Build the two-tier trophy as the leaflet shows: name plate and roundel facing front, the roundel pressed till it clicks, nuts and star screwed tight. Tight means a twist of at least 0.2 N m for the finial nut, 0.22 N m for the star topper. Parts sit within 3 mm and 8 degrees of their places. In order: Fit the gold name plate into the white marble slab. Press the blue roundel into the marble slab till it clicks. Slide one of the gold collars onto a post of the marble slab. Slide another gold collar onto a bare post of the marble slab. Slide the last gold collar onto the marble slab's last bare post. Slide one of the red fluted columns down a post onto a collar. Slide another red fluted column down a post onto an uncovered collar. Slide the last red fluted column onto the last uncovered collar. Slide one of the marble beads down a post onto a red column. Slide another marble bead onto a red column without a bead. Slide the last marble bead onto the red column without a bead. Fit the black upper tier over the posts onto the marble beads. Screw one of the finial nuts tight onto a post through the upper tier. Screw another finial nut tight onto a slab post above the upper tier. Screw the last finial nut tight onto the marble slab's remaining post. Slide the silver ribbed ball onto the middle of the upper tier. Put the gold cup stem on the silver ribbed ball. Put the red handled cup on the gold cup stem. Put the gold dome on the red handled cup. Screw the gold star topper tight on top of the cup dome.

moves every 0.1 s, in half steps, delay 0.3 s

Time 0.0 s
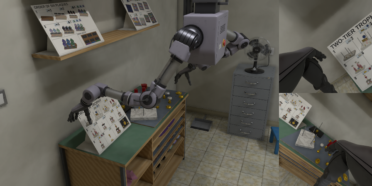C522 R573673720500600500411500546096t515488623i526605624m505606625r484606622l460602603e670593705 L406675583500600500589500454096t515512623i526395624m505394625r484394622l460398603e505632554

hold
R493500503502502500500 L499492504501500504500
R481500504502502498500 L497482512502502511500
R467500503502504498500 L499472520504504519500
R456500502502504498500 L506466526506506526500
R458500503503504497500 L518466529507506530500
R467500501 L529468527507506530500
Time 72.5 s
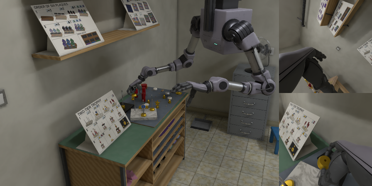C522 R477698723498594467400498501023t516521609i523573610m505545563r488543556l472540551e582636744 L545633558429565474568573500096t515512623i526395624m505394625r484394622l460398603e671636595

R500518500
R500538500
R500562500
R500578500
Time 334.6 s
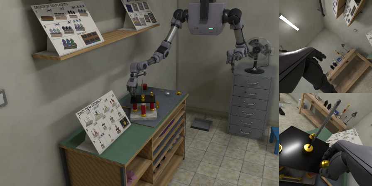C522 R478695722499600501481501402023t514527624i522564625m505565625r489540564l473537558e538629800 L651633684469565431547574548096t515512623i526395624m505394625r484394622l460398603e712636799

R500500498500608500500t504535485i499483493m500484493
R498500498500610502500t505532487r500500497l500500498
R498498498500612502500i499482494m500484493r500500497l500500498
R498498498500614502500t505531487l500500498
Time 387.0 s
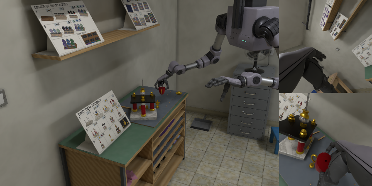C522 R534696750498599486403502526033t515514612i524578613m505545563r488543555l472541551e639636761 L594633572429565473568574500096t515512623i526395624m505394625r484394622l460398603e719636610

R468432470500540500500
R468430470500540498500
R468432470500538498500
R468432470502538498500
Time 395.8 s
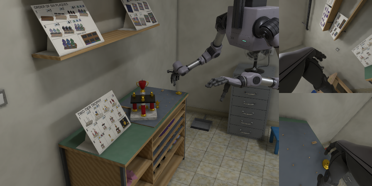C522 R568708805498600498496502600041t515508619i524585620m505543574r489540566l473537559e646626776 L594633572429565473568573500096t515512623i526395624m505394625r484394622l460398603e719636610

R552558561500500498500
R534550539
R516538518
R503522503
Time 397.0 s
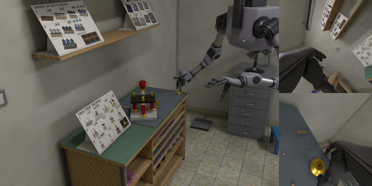C522 R581728821499600498495502600041t515508619i524585620m505543574r489540566l473537559e644630772 L594633572429565473568573500096t515512623i526395624m505394625r484394622l460398603e719636610

R500520498
R500510500
Rt500501498i500499498
R500506498t501504493i500496493
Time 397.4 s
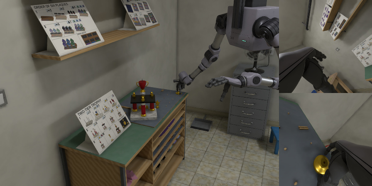C522 R581735821499600497495503600041t515508619i524585620m505543574r489540566l473537559e637633766 L594633572429565473568574500096t515512623i526395624m505394625r484394622l460398603e719636610

R500508498
R500508500t500504493i500496493
R500506500t500502502i500498502
R500504500t500507503i499492502m500500498r500500498l500501498
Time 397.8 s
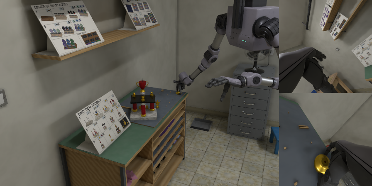C522 R581736821499600498495502600036t516511615i524581615m505543574r489540566l473537559e636634765 L594633572429565473568573500096t515512623i526395624m505394625r484394622l460398603e719636610

Rt501512502i499487500m500500497r500500497l500500497
Rt501515499i499487498m500500497
R503506497t501516497i499487496m500500497r500500497l500500498
Rm500500497r500500497l500500498
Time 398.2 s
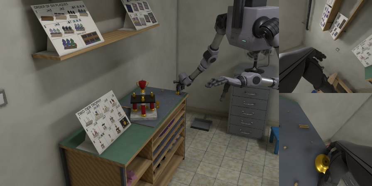C522 R581737821499600498495502600035t515511614i524579614m505543573r489540565l473538558e634634764 L594633572429565473568574500096t515512623i526395624m505394625r484394622l460398603e719636610

Rt502514498m500500497l500500498
Rt502511499i499490498m500500497r500500497l500500498
R502504498t502506500i499494499m500500497l500501498
R502496498
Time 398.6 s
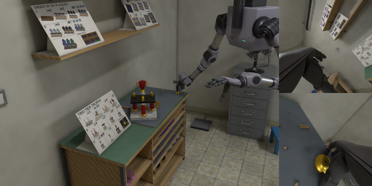C522 R580737821499600497495502600034t514513613i524579614m505543568r489540560l473538555e634634764 L594633572429565473568574500096t515512623i526395624m505394625r484394622l460398603e719636610

R502488498t502507500m500501499r500502500
R502478500
R500472500t501504499i500497499m500500501r500501501l500500501
R500468500t501505499i500496499m500500502
R500470500t501506499
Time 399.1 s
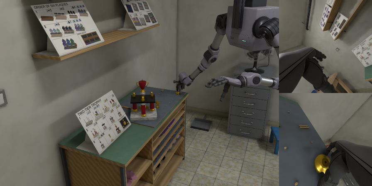C522 R581736821499600497495502600033t515513614i524578614m505544566r488541558l473538553e636634765 L594633572429565473568573500096t515512623i526395624m505394625r484394622l460398603e719636610

R500480498t501507499i500494499
R500492498
Rt501509498i499493498m500500499
hold
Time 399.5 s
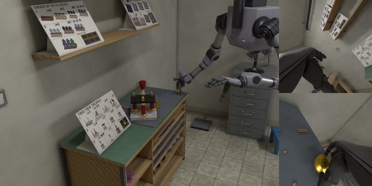C522 R581730821499600498495502600033t515513614i524578614m505544567r488542559l473539554e642631770 L594633572429565473568574500096t515512623i526395624m505394625r484394622l460398603e719636610

Rt501510498i499491498m500500498r500500499l500501499
Rt501511498i499490498r500500498 B505505495
B515513486
Rt502513497i499489497m500501498r500501498l500501499 B527523475
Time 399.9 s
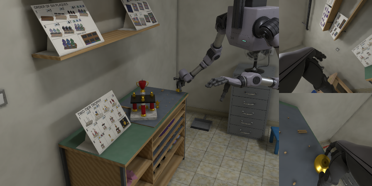C522 R581729821499600498495502600033t515513614i524578613m505544567r488542559l473539554e643630771 L594633572429565473568573500096t515512623i526395624m505394625r484394622l460398603e719636610

B537531467
B544537460
B549541456
B550542454
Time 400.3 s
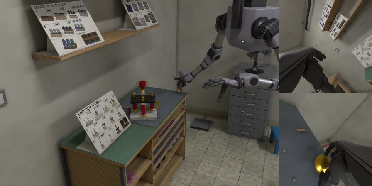C522 R583729818499600498499502600033t514514614i524578613m505544565r488542557l472540553e643630766 L587633569428565476568573498096t515512623i526395624m505394625r484394622l460398603e713636603

Rt503514497i499489497m500500499r500500499l500500499 B549540456
B544536460
B536530467
B526522475
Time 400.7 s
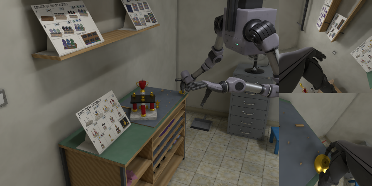C522 R587729807499600498511503599033t514514614i524578613m505545564r488543557l472540552e641630748 L561633559426565484567574490096t515512623i526395624m505394625r484394622l460398603e690636578

B514512486
hold
hold
hold
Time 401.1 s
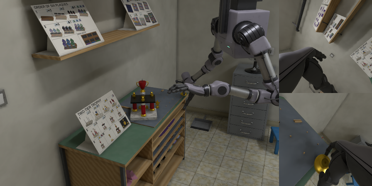C522 R589729797498600498521503598033t515513614i524578613m505545563r488543556l472540551e637630734 L539633554425565492566574483096t515512623i526395624m505394625r484394622l460398603e670636559

hold
hold
hold
R488486489500498500500
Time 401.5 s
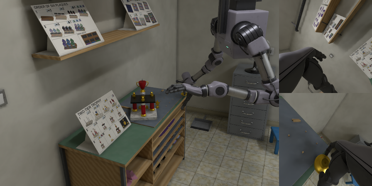C522 R590729797499600498521502598033t515513614i524578613m505545563r488543556l472540551e637630733 L538633554425565493566573483096t515512623i526395624m505394625r484394622l460398603e668636558

R474470478
R455450463498494500500
R443436454498492502500
R433426445496492501500
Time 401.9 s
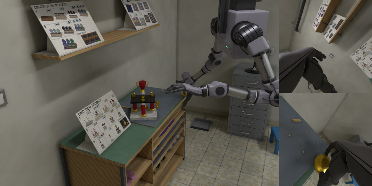C522 R589728796499600498521502598033t515513614i524578613m505545563r488543556l472540551e638630733 L538633554425565493566573483096t515512623i526395624m505394625r484394622l460398603e668636558

R433426444496492499500
R431424441496492499500
R433424442496492499500
R433424444496492499500
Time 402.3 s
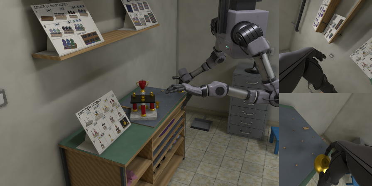C522 R578715787498600497517503599033t515513614i524578613m505545563r488543556l472540551e643627736 L538633554425565493566573483096t515512623i526395624m505394625r484394622l460398603e668636558

R431426445496490501500
R429424443498490502500
R431424443498492500500
R431424441496492499500
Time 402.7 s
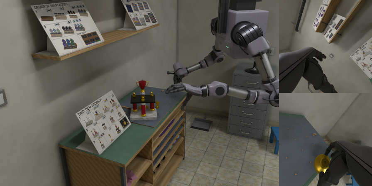C522 R565700775499600495511505599033t515513614i524578613m505545563r488543556l472540551e641626738 L538633554425565492566574483096t515512623i526395624m505394625r484394622l460398603e668636558

R431426443496492499500
R433424444498492500500
R431424441498492502500
R430424441496492501500
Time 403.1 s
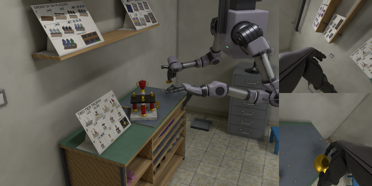C522 R549682762499600493504507600033t515513614i524578613m505545563r488543556l472540551e630631733 L538633554425565492566574483096t515512623i526395624m505394625r484394622l460398603e668636558

R429428443496492499500
R428434440498490500500
R423440433498490502500
R418454430498492502500
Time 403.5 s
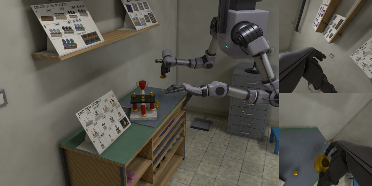C522 R537668751498600491499509600033t515513614i524578613m505545563r488543556l472540551e618635725 L538633554425565492566574483096t515512623i526395624m505394625r484394622l460398603e668636558

R414468427496492499500
R412482426498492500500
R414492427498492500500
R414498427498492502500
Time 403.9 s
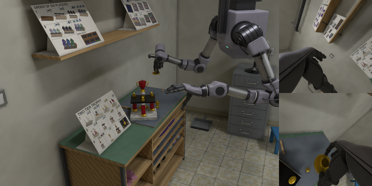C522 R519655736499599489492511599033t515513614i524578613m505545563r488543556l472540551e594637705 L538633554425565492566574483096t515512623i526395624m505394625r484394622l460398603e668636558

R421500433498492502500
R445508453500494502500
R469514472500496502500
R488514489
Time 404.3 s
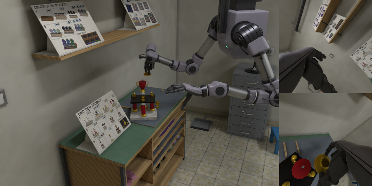C522 R504653722500599487487513598033t515513614i524578613m505545563r488543556l472540551e582633692 L538633554425565492566574483096t515512623i526395624m505394625r484394622l460398603e668636558

hold
hold
hold
hold
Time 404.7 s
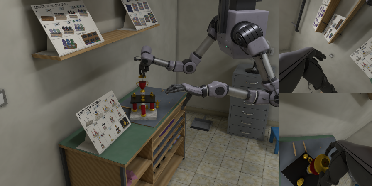C522 R496655715500599486484513598033t515513614i524578613m505545563r488543556l472540551e577630686 L538633554425565492566573483096t515512623i526395624m505394625r484394622l460398603e668636558

hold
R500508502498500500500
R500518502
R500522502498500498500
R500520500
hold
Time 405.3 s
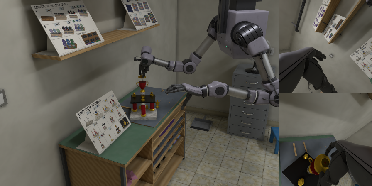C522 R495656715500599486484514598033t515513614i524578613m505545563r488543556l472540551e577630686 L538633554425565493566574483096t515512623i526395624m505394625r484394622l460398603e668636558

R500504500
hold
hold
R500510500
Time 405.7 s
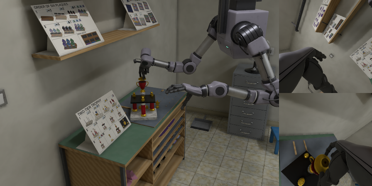C522 R495659715501599485484515598033t515513614i524578613m505545563r488543556l472540551e577630686 L538633554425565493566573483096t515512623i526395624m505394625r484394622l460398603e668636558

R500520500
R500524500
R500520500
hold
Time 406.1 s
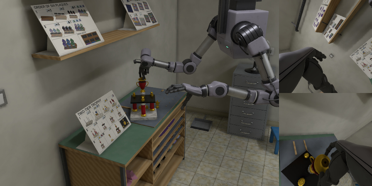C522 R495661715501599485484515598033t515513614i524578613m505545563r488543556l472540551e578630686 L538633554425565493566574483096t515512623i526395624m505394625r484394622l460398603e668636558

hold
R500500500
hold
hold
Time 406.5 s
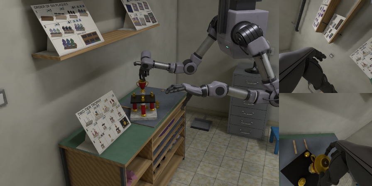C522 R495664715501599485484515598033t515513614i524578613m505545563r488543556l472540551e578631686 L538633554425565493566573483096t515512623i526395624m505394625r484394622l460398603e668636558

Rt502511498i499492499
Rt501504500i500497500
Rt500500501i500500501
Rt500499501i500501501
Rt500499502i500501502
Rt500499502i500501502
Rt500498504i500503505
Rt500498504i500502504
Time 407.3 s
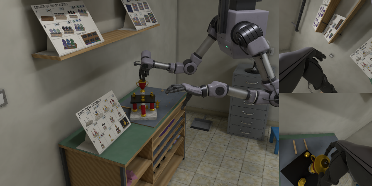C522 R495664715501599485484515598035t515512615i524578614m505545563r488543556l472540551e578631686 L538633554425565493566574483096t515512623i526395624m505394625r484394622l460398603e668636558

hold
Rt500498503
R500498500t500499501
R500482500
R500462500t500501498i500501500m500499503r500499503l500499502
R500454500t500500498i500502500m500500506r500498506l501498505
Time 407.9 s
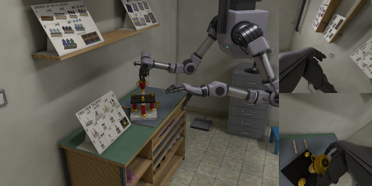C522 R495664715501599485484515598039t515509620i524581619m505545563r488543556l472540551e578631686 L538633554425565493566573483096t515512623i526395624m505394625r484394622l460398603e668636558

R500460500i500503500m500500506r500497507l501498506
R500478500t500499499m500500506r500499506l500499505
Rm500499505r500500504l500500503
R500500500m500499504r500500503l500500502
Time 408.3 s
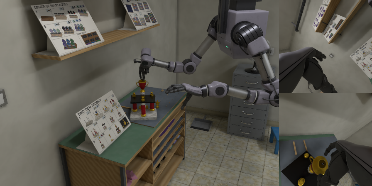C522 R496658715500599485484515598039t515509619i524582619m505544566r488541558l473539553e577630686 L538633554425565493566574483096t515512623i526395624m505394625r484394622l460398603e668636558

Rm500499503
hold
Rt500498502i500504503m500500505
Rt500492505i501510506m500505522
